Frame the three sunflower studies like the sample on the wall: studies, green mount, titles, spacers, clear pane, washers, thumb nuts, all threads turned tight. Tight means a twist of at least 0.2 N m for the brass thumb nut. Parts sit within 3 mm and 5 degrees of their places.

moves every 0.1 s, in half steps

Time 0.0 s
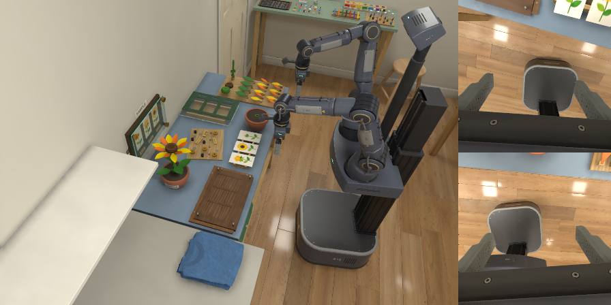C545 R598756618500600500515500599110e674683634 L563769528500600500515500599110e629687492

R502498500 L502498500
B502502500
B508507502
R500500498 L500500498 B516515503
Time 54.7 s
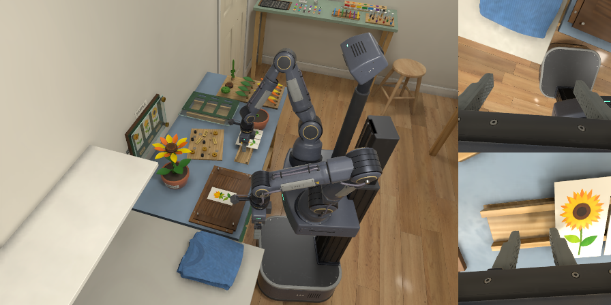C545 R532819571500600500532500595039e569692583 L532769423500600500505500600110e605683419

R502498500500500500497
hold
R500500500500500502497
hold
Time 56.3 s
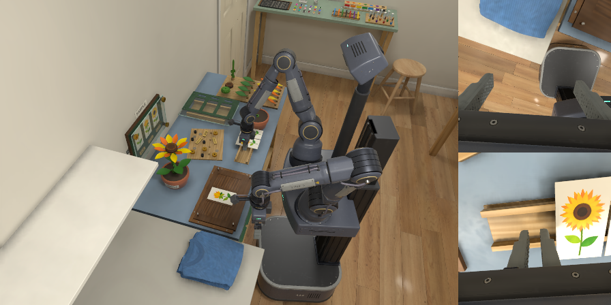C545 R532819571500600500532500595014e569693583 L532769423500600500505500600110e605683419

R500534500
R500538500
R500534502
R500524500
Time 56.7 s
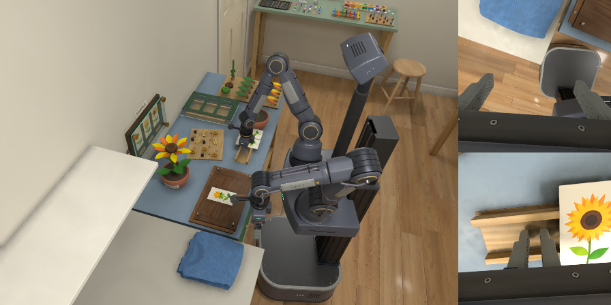C545 R531826571500600500532500595014e562697582 L532769423500600500505500600110e605683419

R500514498
R499504490
R496502483
R495502479
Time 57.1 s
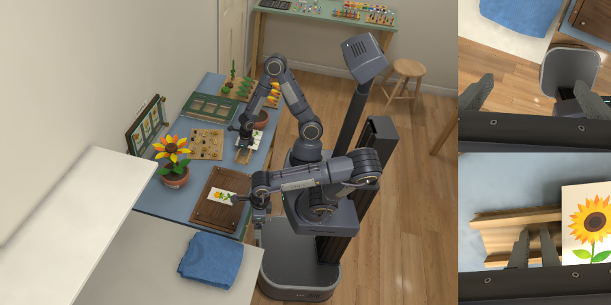C545 R531828569500600500532500595014e559698581 L532769423500600500505500600110e605683419

R497502479
R497502479
R496502481
R494502481
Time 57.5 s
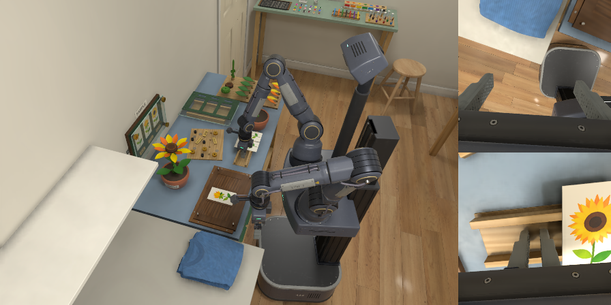C545 R530828565500600500532500595014e558698578 L532769423500600500505500600110e605683419

R496496481
R499476490
R502456502
R509450525
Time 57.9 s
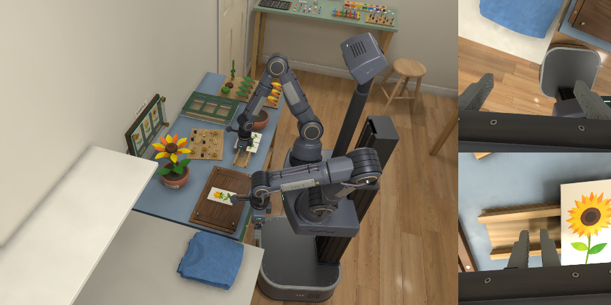C545 R529824563500600500532500595014e561695578 L532769423500600500505500600110e605683419

R516458546
R522476565
R523496571
R521512559
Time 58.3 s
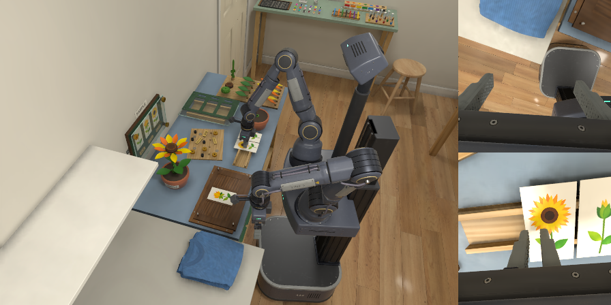C545 R533819577500600500532500595014e571692584 L532769423500600500505500600110e605683419

R513516538
R506510517
R503502506
hold
hold
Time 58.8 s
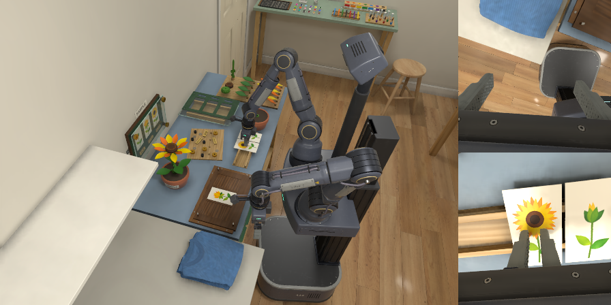C545 R534821580500600500532500595014e571693586 L532769423500600500505500600110e605683419

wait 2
R500500498
hold
R502498498
hold
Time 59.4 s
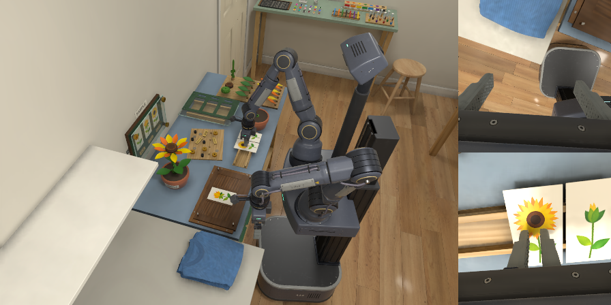C545 R534821580500600500532500595014e571693586 L532769423500600500505500600110e605683419

hold
R502508500
R502516500
R502516500
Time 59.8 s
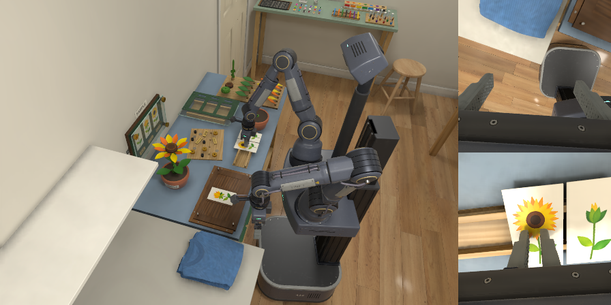C545 R534823580500600500532500595014e569694586 L532769423500600500505500600110e605683419

R500510500
R499504494
R498502486
R496502481
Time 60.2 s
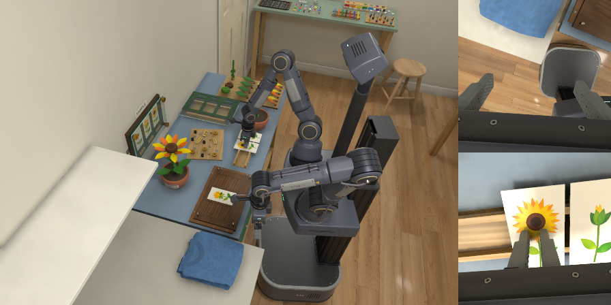C545 R534824579500600500532500595014e568695585 L532769423500600500505500600110e605683419

R496500481500500500540
R499484488500500500540
R505464495500500500540
R510452499500500502540
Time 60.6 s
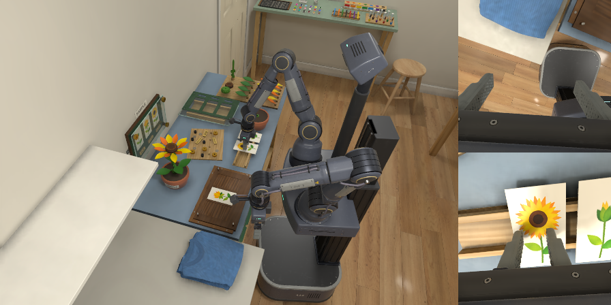C545 R533820576500600500532500595038e570693584 L532769423500600500505500600110e605683419

R512456499500500500540
R508472501500500500529
hold
hold
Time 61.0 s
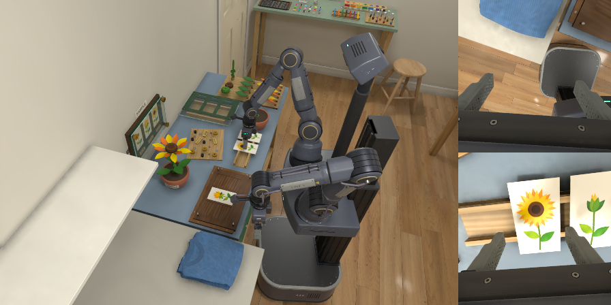C545 R535814577500600500532500595082e576690584 L532769423500600500505500600110e605683419

hold
R503498504500498500500
R503498508
R503498508
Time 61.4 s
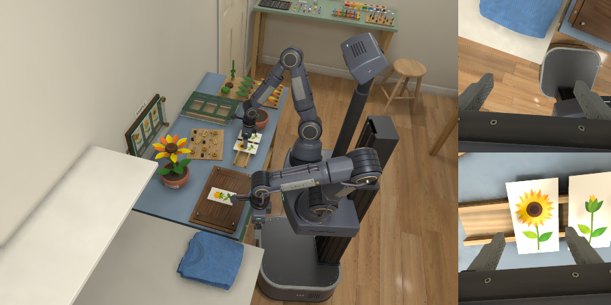C545 R535814577500600500531500595082e577690584 L532769423500600500505500600110e605683419

hold
hold
hold
R502516500e487510510
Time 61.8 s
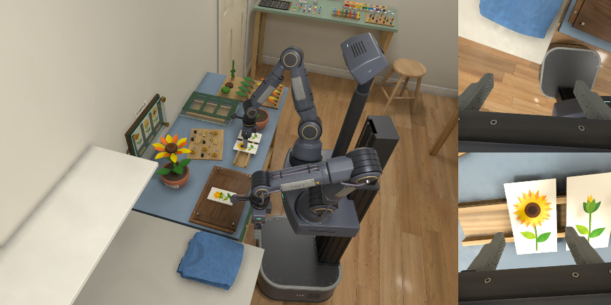C545 R535814578500600500531500595082e577690584 L532769423500600500505500600110e605683419

R502534500
R502538500
R502532500
R502526500
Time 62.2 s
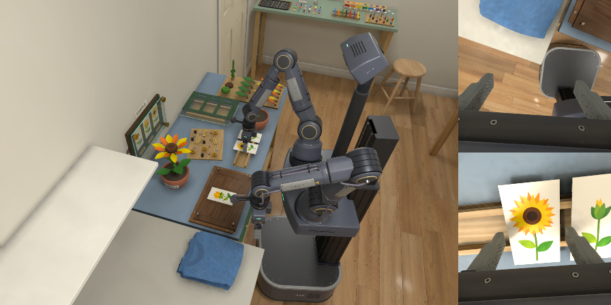C545 R535822578500600500531500595082e571693586 L532769423500600500505500600110e605683419

R502522500
R502512500
hold
hold
R502498500500498500497
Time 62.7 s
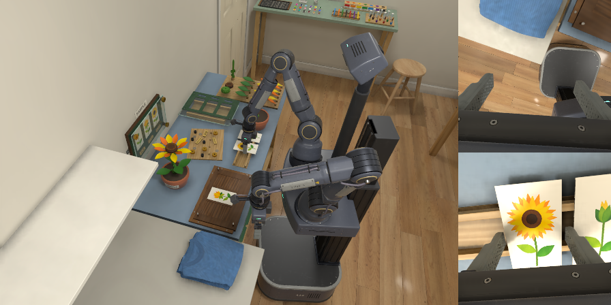C545 R535824578500600500531500595082e568695586 L532769423500600500505500600110e605683419

R502498500500498500497
hold
R502498498500500500497
R502498498500500500497
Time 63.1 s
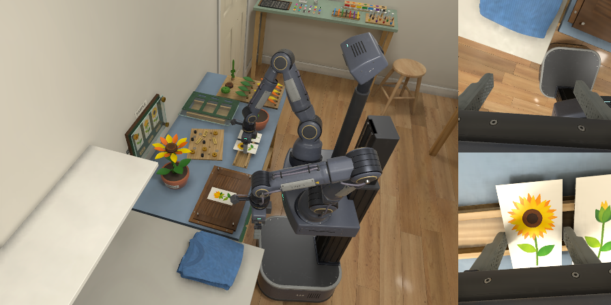C545 R535824578500600500530500595076e568695586 L532769423500600500505500600110e605683419

R500500500500500500497
R500500500500500500497
hold
R502500500500500502497
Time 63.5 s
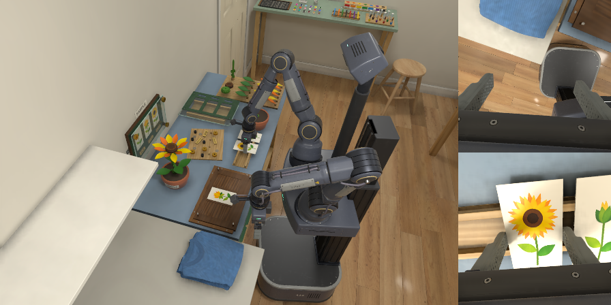C545 R535824578500600500530500595075e568695586 L532769423500600500505500600110e605683419

R502500500500500502497
R502500500500500500497
R502500500500500500497
R502500500500500500497
R502496500500500500497
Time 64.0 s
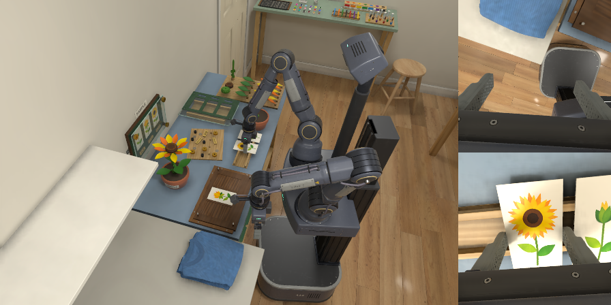C545 R535824578500600500530500595075e568695586 L532769423500600500505500600110e605683420

R502476498500500500497
R499456492500500500497
R488448464500502500497
R472452434500500500497
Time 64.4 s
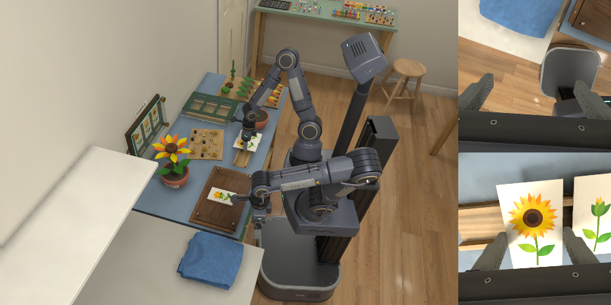C545 R534817575500600500530500595075e573691584 L532769423500600500505500600110e605683419

R463472411500500500497
R460490398500500500497
R460500398498502500497
R460502398498502500497
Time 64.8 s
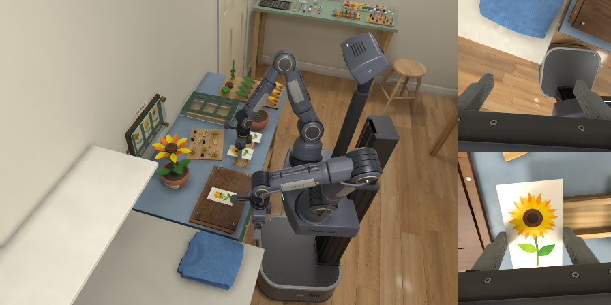C545 R525814555500600500531500595075e566691576 L532769423500600500505500600110e605683419

R460502398500500500497
R459500396500500502497
R458500398500500502497
R460502400498500500497
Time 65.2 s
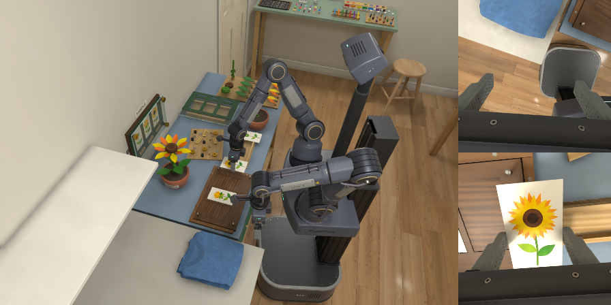C545 R517814536500600501531499595075e555695564 L532769423500600500505500600110e605683419

R461510405498500500497
R464522413500500502497e452534446
R477536441500500502497
R490540470500500500497
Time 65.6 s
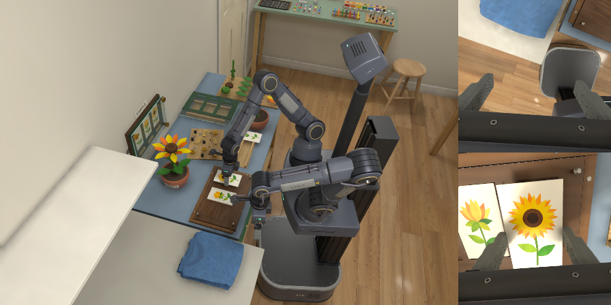C545 R509819516500600501531499595075e546701553 L532769423500600500505500600110e606683419

R499528494498500500497
R502510500498500502497
R502498502500500502497
R502498502500500500497
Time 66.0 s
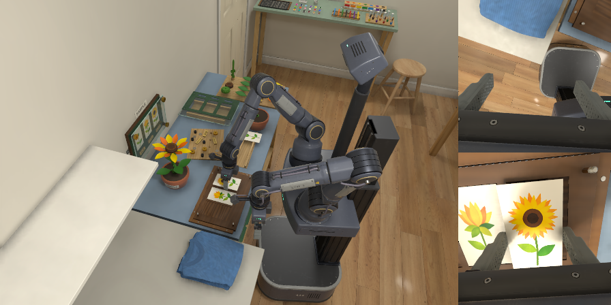C545 R509822515500600500531500595075e543703551 L532769423500600500505500600110e606683419

R502498502500500500500
hold
R502498500
R501502504500500500497
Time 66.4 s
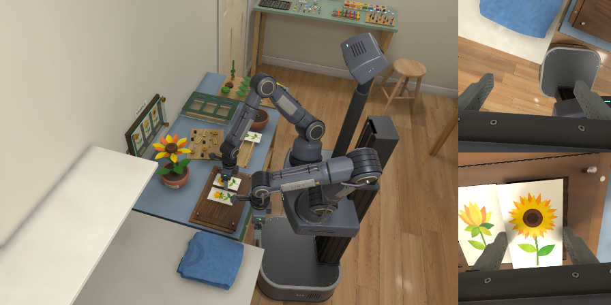C545 R509822515500600500531500595075e543703551 L532769423500600500505500600110e606683419

R504506513500500500497
R506508515500500500497
R505510511500500500497
R501510504500500500497
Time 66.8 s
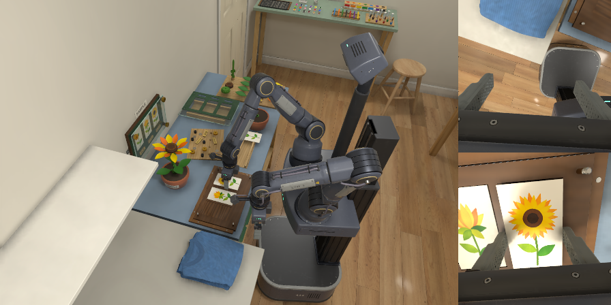C545 R509825517500600500531500595075e543704552 L532769423500600500505500600110e605683419

R500508502
R502506502500500502510
R502502502500500500507
R504500502500500500500
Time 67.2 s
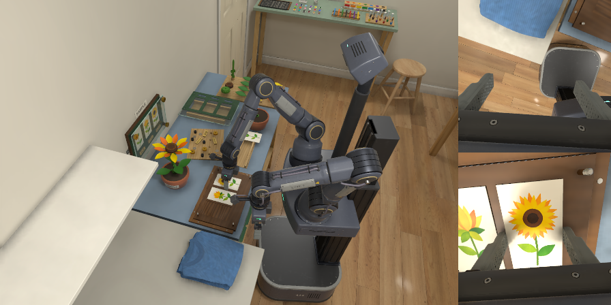C545 R509825517500600500531500595075e542704551 L532769423500600500505500600110e605683419

R502502500
hold
hold
hold
hold
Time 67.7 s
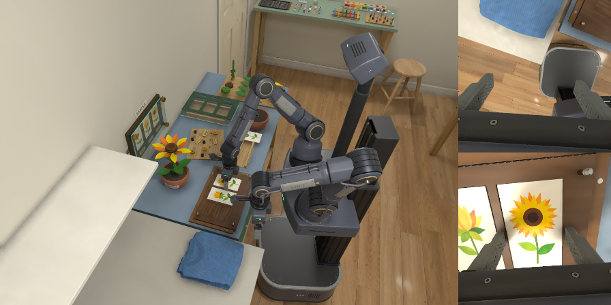C545 R509825517500600500531500595081e542704551 L532769423500600500505500600110e605683419

R502480502
R503458506
R513442528
R524444553
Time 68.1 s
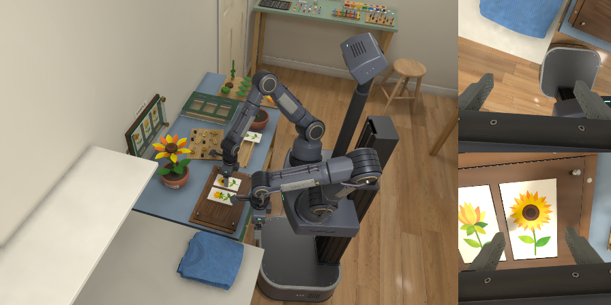C545 R510819519500600500531500595082e547700555 L532769423500600500505500600110e606683419

R533464579
R539486593
R540498600
R540498602500498500500
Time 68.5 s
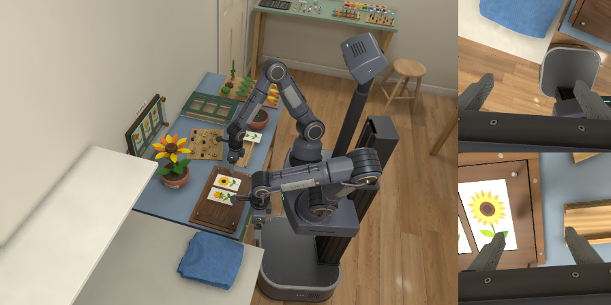C545 R516814535500600500531500595082e557694567 L532769423500600500505500600110e605683419

R540500598
R540500600
R540500600
R540500600
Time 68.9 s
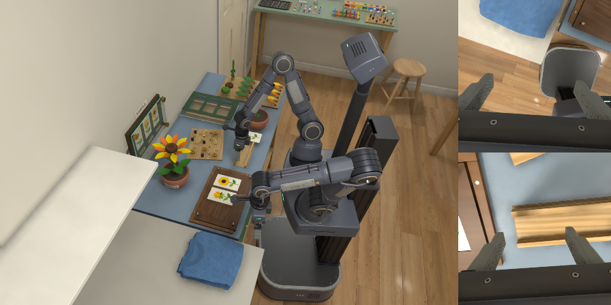C545 R524814556500600500530500595082e567691577 L532769423500600500505500600110e605683419

R540500598
R540500602
R540500600
R540500598500498500500
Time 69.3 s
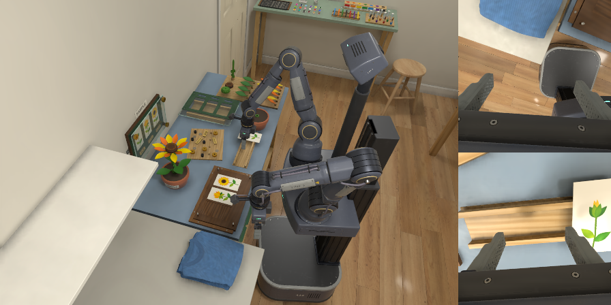C545 R533814579500600500530501595082e576690585 L532769423500600500505500600110e605683419

R539498593
R536498587
R528498568
R520500549
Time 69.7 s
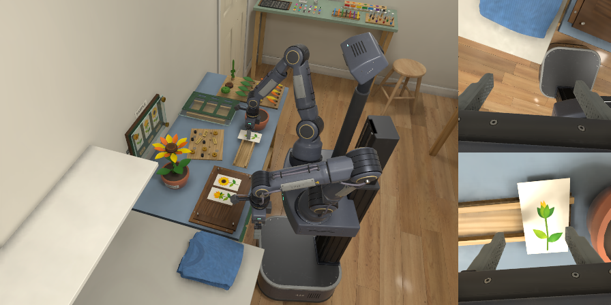C545 R540814597500600499530501596082e583690590 L532769423500600500505500600110e605683419

R509500523
R505500507
R502498500
hold
R500500498
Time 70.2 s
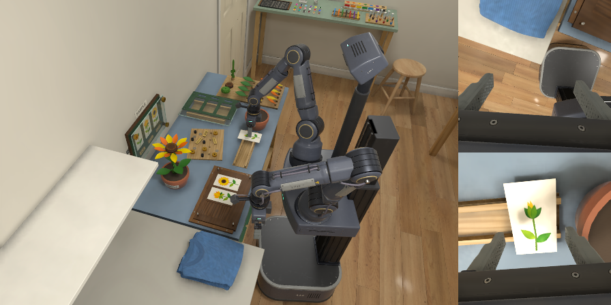C545 R542814600500600500530501596082e584691590 L532769423500600500505500600110e605683420

R500516498
R502532498
R502536498
R502530498
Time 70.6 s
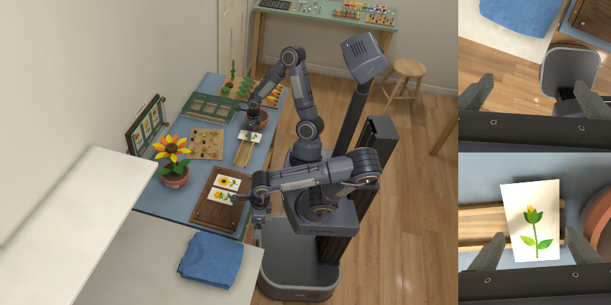C545 R541821600500600499530501596082e580693592 L532769423500600500505500600110e605683419

R502526500502500500500e482516514
R502520500e484514512
R502512500
hold
